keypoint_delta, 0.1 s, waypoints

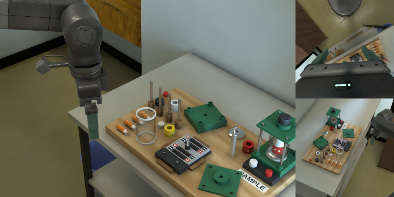R -131 645 804, 0 100 0, -23 0 97, 110. Base. Camera 946, 0 59 80, 100 0 0

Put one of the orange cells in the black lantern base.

R500500500 B518479524
